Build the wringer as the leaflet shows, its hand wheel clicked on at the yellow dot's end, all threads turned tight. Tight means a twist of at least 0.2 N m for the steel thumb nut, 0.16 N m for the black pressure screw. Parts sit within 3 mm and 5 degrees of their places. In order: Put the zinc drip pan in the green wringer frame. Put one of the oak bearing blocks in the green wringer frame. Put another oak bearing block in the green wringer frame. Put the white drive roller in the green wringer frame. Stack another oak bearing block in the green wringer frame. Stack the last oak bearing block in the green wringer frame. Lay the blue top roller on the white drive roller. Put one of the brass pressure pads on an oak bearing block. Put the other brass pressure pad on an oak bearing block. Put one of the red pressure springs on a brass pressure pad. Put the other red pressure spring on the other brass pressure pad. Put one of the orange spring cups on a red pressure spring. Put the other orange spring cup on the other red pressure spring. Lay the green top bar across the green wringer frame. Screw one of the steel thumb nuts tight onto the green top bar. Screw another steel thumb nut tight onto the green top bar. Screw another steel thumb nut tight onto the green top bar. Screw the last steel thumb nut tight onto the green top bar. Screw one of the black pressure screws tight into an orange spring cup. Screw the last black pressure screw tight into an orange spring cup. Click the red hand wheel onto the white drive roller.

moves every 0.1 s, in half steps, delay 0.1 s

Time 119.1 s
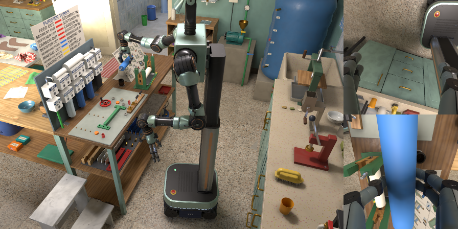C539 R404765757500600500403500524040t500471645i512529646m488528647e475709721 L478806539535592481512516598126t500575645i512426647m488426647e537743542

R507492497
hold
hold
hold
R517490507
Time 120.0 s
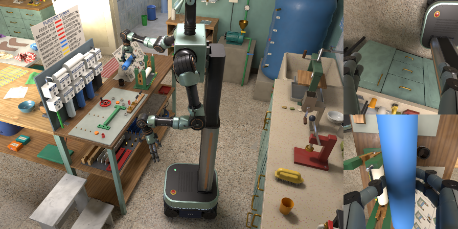C539 R411765762500600500403500524040t500471645i512529646m488528647e482711725 L478806539535592481512516598126t500575645i512426647m488426647e537743542

R589494557502500501500
R588494556
R584498554
R566526542
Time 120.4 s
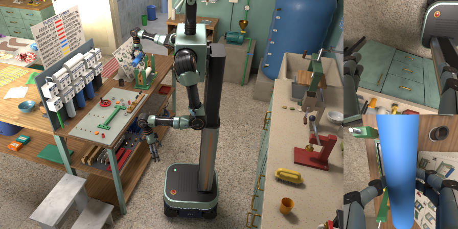C539 R429765774500600501403499524040t500471645i512529646m488529647e500710737 L478805539535592481512516598126t500575645i512426647m488426647e536743542

R546558528
R524578511
R507580500501500498500
R501568496
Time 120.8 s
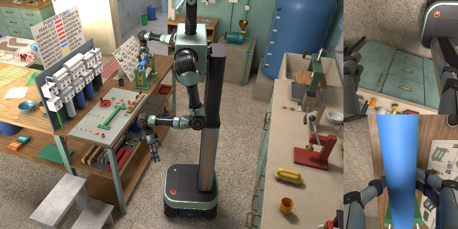C539 R439777781500600500403500524040t500471645i512529646m488528647e507711739 L478805539535592481512516598126t500575645i512426647m488426647e536743542

R501548496
R504536498
R504528498
R503522495
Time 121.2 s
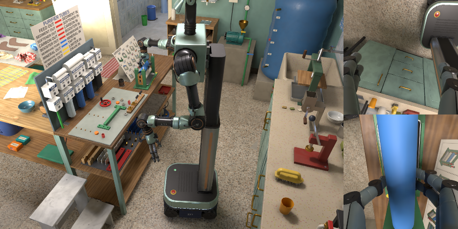C539 R439791781501600500403500524040t500471645i512529646m488528647e501715734 L478806539535592481512516598126t500575645i512426647m488426647e536743542

R502514497
R502504497
hold
hold
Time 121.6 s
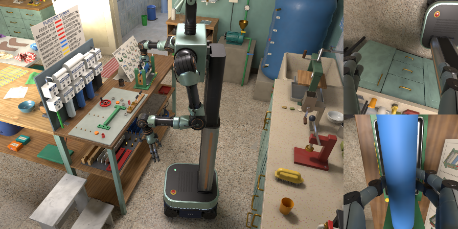C539 R439796781500600501403500524040t500471645i512529646m488528647e499715732 L478806539535592481512516598126t500575645i512426647m488426647e536743542

Rt500526491m500477492
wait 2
R502498497t500515496i500488497m500487496
Rt500501500i500499500m500499500
Rt500499500i500501500m500501500
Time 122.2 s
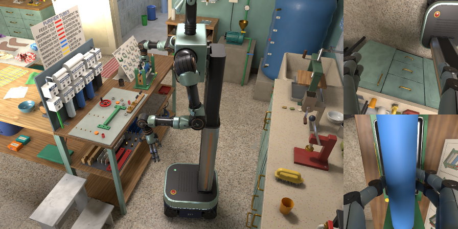C539 R439796781500600501403500524041t500471645i512529646m488529646e499715732 L478806539535592481512516598126t500575645i512426647m488426647e536743542

Rt500498500i500502500m500502500
Rt500497500i500503500m500503500
R504496498t500493500i500507500m500507500
Rt500492500i500507500m500507500
Rt500494500
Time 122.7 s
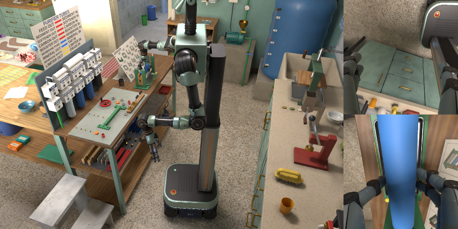C539 R439796781500600501403500524049t500467645i512533647m488533647e499715732 L478806539535592481512516598126t500575645i512426647m488426647e536743542

hold
Ri500501500
R501490498
R501472498
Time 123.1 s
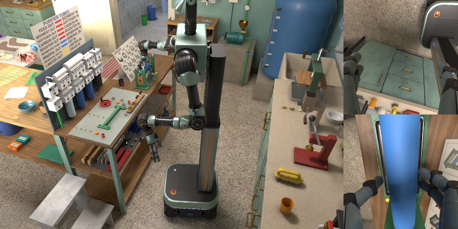C539 R440796781500600501403500524060t500461645i512538647m488538647e499715732 L478806539535592481512516598126t500575645i512426647m488426647e536743542

R502448497502498501500t500508500i500492500m500492500
R502424494501490503500t500512500i500488500m500488500
R495414482501480503500t500512500i500488500m500488500
R482412459502466504500t500506499i500495499m500495499
